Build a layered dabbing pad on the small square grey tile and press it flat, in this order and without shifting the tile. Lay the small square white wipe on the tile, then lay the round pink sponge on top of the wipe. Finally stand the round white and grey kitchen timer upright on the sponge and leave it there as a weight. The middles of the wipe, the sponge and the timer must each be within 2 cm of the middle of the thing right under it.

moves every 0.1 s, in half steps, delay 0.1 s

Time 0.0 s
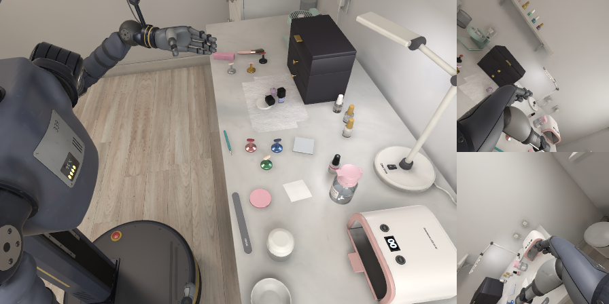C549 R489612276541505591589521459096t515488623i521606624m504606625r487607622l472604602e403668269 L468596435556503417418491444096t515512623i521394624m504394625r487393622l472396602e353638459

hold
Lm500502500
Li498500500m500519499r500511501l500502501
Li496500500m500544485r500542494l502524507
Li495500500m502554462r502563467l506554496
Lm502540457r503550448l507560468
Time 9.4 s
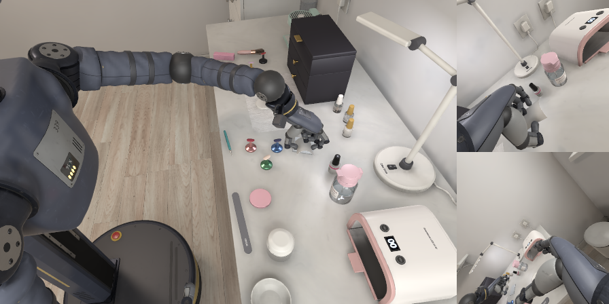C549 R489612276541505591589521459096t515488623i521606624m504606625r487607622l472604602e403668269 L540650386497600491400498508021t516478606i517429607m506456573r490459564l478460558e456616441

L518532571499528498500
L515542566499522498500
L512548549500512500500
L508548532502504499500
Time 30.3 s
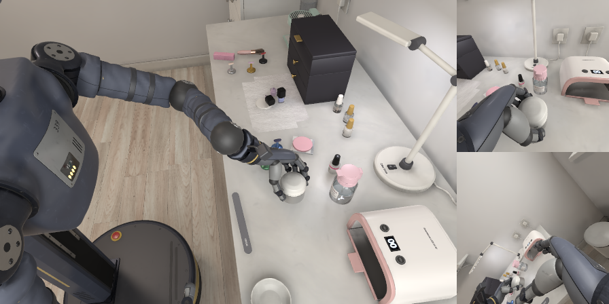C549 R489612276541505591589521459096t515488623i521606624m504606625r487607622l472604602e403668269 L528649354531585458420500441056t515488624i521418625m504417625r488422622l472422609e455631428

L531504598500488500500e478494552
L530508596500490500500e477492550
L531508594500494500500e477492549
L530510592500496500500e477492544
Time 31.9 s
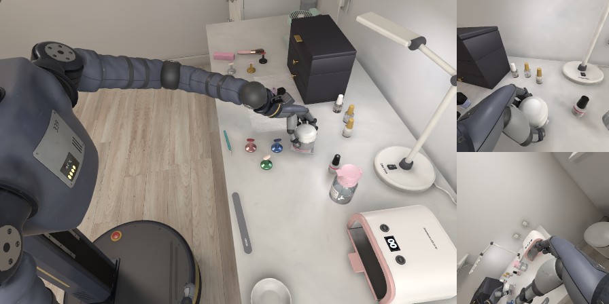C549 R489612276541505591589521459096t515488623i521606624m504606625r487607622l472604602e403668269 L545658403535585461426499433056t515488624i521418625m504417625r488423622l472422609e443628450

Lt500495500i500503500m500502500r500501500
L500502500t500501500i500499500m500499500r500499500l500499500
Lt500502500i500498500m500498500r500497500l500497500
Lt500503500i500497500m500496500r500496500l500496500
Lt500504500i500496500m500496500r500495500l500496500
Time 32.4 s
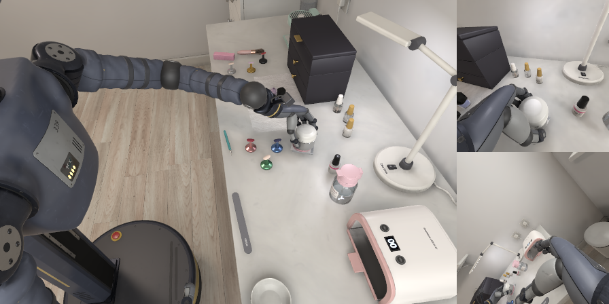C549 R489612276541505591589521459096t515488623i521606624m504606625r487607622l472604602e403668269 L545658403535585461426499433060t515490624i521416625m504415626r488421622l472420610e443628450

Lt500509500i500491500m500492500r500487500l501490499
Li500493500m500494500
hold
Ll500496499
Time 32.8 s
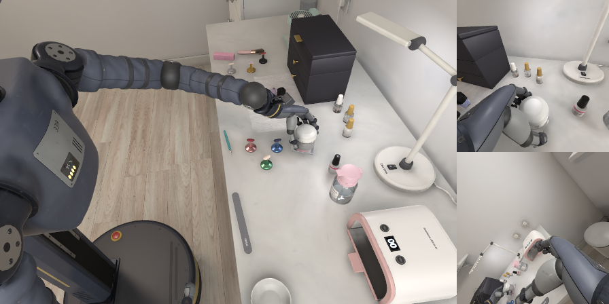C549 R489612276541505591589521459096t515488623i521606624m504606625r487607622l472604602e403668269 L545658403535585461426499433075t515498624i521408626m504408626r488409622l473410609e443628450

L500496500
L497486504
L493472508
L484456512t500499500
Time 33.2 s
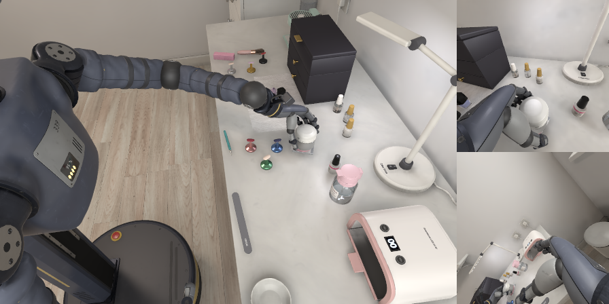C549 R489612276541505591589521459096t515488623i521606624m504606625r487607622l472604602e403668269 L545657403535585461426499433078t515500624i521408625m504407626r488407622l473408608e443628451

L476444516e494476525
L465432519e488470535
L454424520e481468540
L439426520
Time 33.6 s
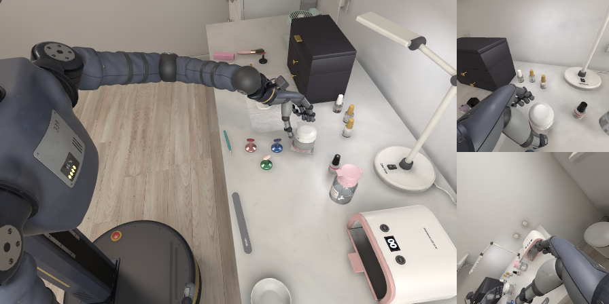C549 R489612276541505591589521459096t515488623i521606624m504606625r487607622l472604602e403668269 L539646406535585461426500433077t515499624i521408625m504407626r488407622l473408608e441623456

L429432518
L425448513
L427464510
L439478507
